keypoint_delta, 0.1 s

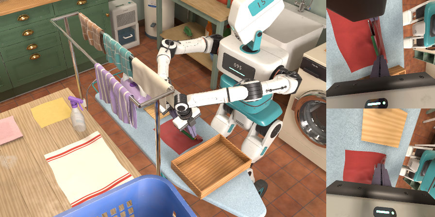R 61 1181 1282, 27 95 19, 74 -33 58, 2. L 141 1181 1169, 27 94 19, 77 -33 54, 2. Base. Camera 2102, 0 66 76, 100 1 0

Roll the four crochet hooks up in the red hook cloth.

R500500501491504491509496506 L500500500509496506491504493 B500500500
